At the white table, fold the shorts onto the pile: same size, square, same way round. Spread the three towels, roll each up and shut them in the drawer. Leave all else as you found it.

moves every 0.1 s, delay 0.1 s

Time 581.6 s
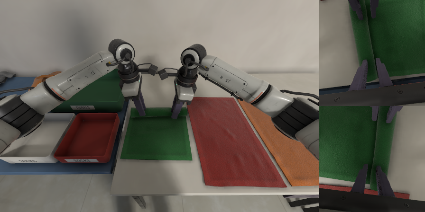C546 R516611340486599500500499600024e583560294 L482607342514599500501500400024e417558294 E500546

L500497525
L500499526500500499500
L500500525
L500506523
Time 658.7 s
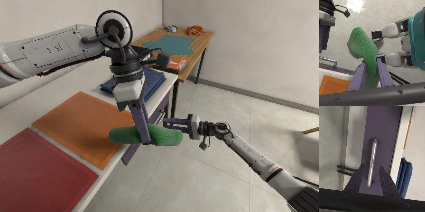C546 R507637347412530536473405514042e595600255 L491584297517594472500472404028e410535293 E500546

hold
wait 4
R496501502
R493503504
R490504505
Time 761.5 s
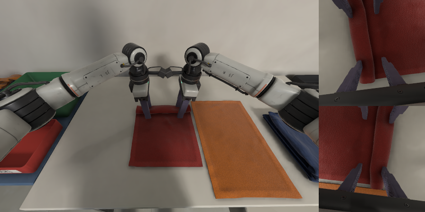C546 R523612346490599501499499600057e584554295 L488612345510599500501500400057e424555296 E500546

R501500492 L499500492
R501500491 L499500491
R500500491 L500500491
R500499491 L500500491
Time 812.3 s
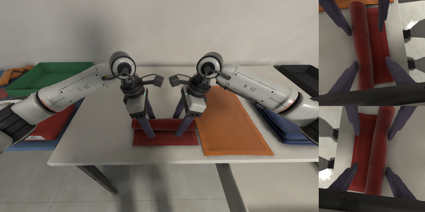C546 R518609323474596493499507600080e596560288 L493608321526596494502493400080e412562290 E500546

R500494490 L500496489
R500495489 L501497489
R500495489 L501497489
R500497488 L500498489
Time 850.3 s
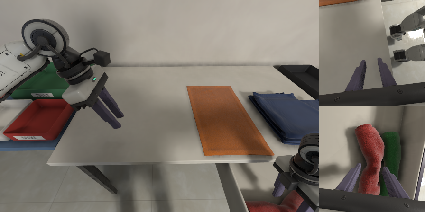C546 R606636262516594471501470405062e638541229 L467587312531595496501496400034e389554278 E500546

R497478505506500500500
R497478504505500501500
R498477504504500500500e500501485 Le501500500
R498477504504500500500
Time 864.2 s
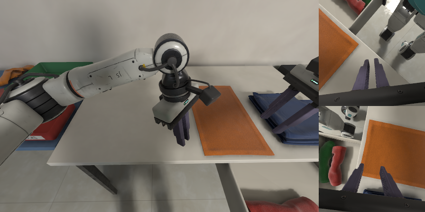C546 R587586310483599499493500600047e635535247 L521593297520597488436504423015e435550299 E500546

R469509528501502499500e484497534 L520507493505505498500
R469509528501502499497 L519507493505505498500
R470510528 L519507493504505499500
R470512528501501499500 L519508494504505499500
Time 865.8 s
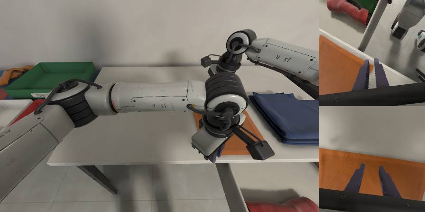C546 R550602345486599501498498600041e606538286 L544603289524597501422520441015e455551297 E500546

hold
hold
B504500500
B516500500
L500500501 B531500501
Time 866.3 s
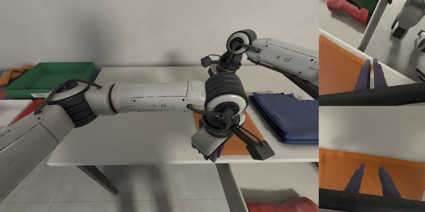C546 R550602345486599502498498600041e606539286 L544603290524597501422520441010e455551298 E500546

B545500502
B552500502
B552500501
B546500501
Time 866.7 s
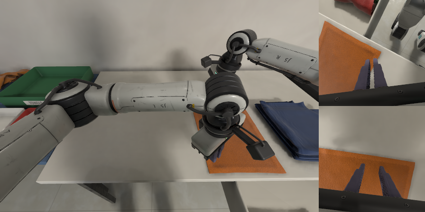C546 R550602345486599502498498600041e606538286 L544603289524597501422520441010e455551297 E500546

B534500501
B518500501
hold
hold
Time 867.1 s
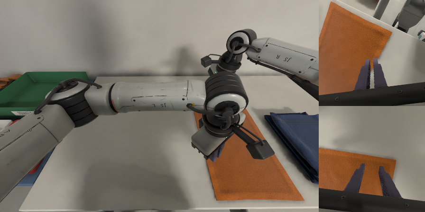C546 R550602345486599501498499600041e606538285 L544603289524597500422520441010e455551296 E500546

hold
hold
hold
hold
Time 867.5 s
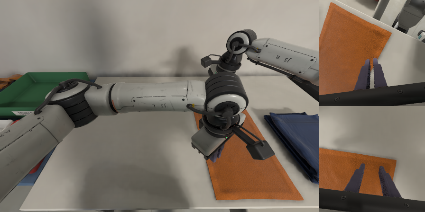C546 R550602345486599501498498600041e606538286 L544603289524597501422520441010e454551297 E500546

R499505500 L502505500
R498511500 L505510500
R497517500 L508515499
R497520500 L509517499500501500500
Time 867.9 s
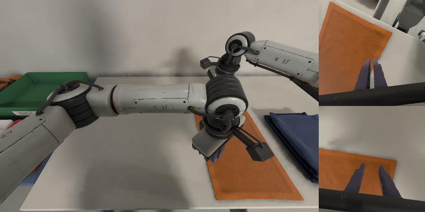C546 R549604345486599502498498600041e606539286 L545605289524597501422520441010e455552297 E500546

R496521500500501500500 L509518500
R496520500 L510518500
R497516500 L508514500
R498511500 L505510499
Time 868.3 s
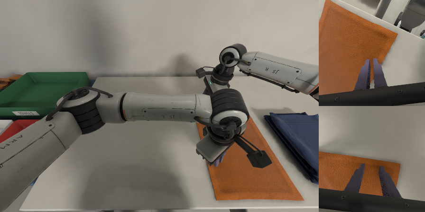C546 R548613345486599501499498600041e605543286 L549612289524597500421520442010e459556295 E500546

R499506500 L503505500
hold
R500500500500500500497 L500500500
hold
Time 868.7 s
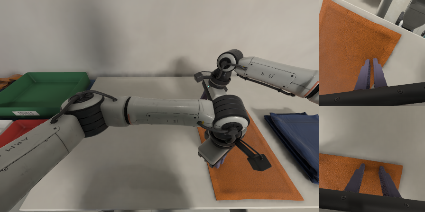C546 R547616345486599501499498600041e604545287 L551615289524597500421520442010e460557295 E500546

hold
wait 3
R500501500 L500501500
R500502500500500500503 L500502500
R500502500
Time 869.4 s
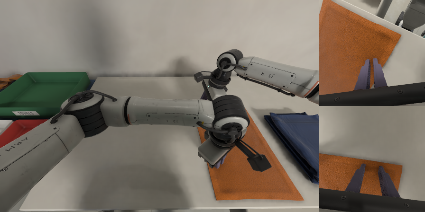C546 R547616345486599501499498600038e604545287 L551615289524597501421520442010e460557295 E500546

R500502500 L501502500
R500503500
R498502500500500500497 L498501500
R494502500 L494502500
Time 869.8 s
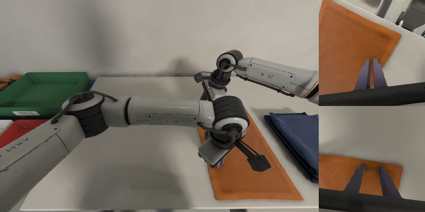C546 R547616345486599501499498600040e604545287 L551616289524597501421520442010e460557295 E500546

R488502500 L488502500
R482501500500500501509 L483503500
R478501500 L478504500
R473500500 L473505500
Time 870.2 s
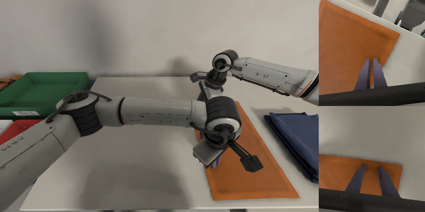C546 R543616345486599501499498600037e602545288 L547616289525597501421521442009e456558296 E500546

R469500500 L468506500
R465499500 L464508500499500501500
R464499500 L461509500
R463498501 L460510500
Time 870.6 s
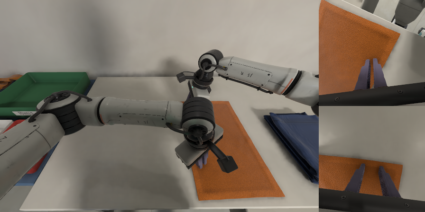C546 R530616345486599501499499600039e594545293 L535616289526597501421522442009e443559297 E500546

R463498501 L460511499
R464499501 L459512499
R464500500 L458512499
R464499500 L457512499
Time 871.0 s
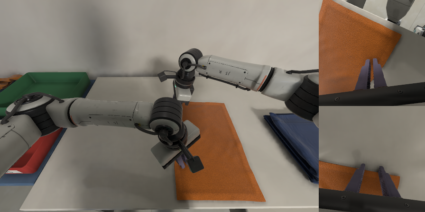C546 R514615345486599501499499600039e582546297 L520616289526596501421522442008e428559296 E500546

R464499501 L457513499
R463499501 L457513499
R464500501 L458513499
R465501501 L459513498
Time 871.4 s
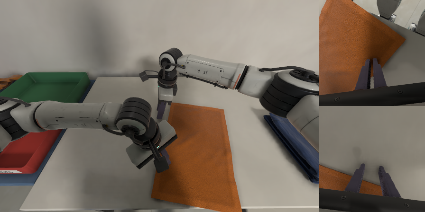C546 R498615345486599501499499600039e568545300 L504616289526596502421522443008e411559291 E500546

R468501500 L461513498
R471500500 L464513498
R475499501 L468512498
R477500501 L471512498
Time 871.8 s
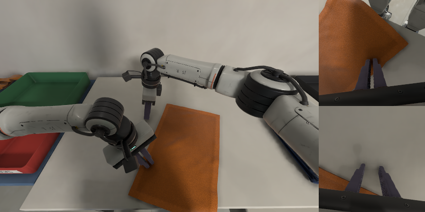C546 R484615345486599501499499600039e554545300 L490616289526596502421522443008e397557284 E500546

R481501501 L475511498
R486502501 L480510498
R491502501 L486510498
L491509498
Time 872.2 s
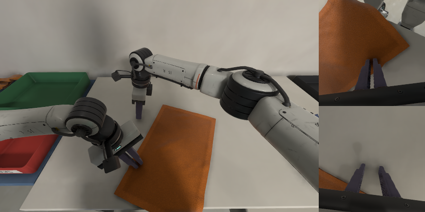C546 R476615345486599501499498600039e545545298 L482616289526597501421522442008e390556278 E500546

hold
hold
hold
R503495500
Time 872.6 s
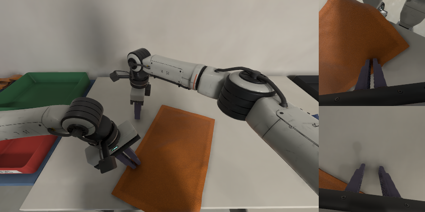C546 R475615345486599502499498600039e544545298 L480616289525597501421521442008e389556278 E500546

R507489500500501499500 L496508499
R512490501
R516495500
R520498498 L497508499
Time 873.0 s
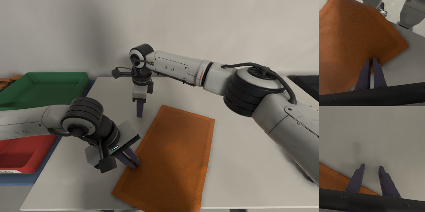C546 R479612345486599502500498600039e547543299 L480616289525597501421521442009e389556278 E500546

R523499496
R524500495
R525501495
R524501495
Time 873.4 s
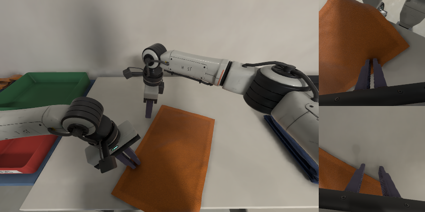C546 R489611343486599502500498600039e559543300 L480616289525597501421521442009e389556278 E500546

R523502494
R521506494
R518511495
R510513497
